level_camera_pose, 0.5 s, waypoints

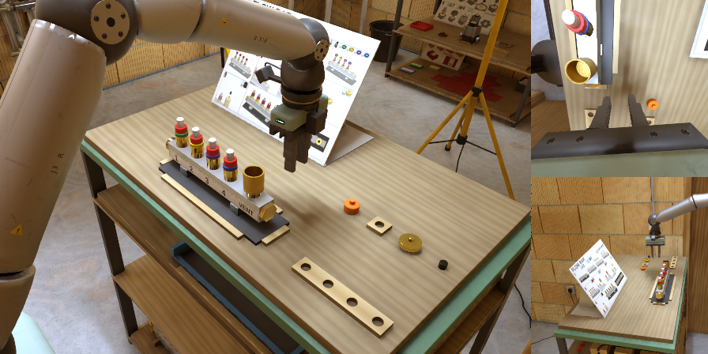R 66 507 739, -1 100 -1, 63 1 78, 28. Base. Camera 668, 1 59 80, 100 -2 0
R517627435499600499563501578028 B500500500

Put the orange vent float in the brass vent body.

R539639438499600500464500593028
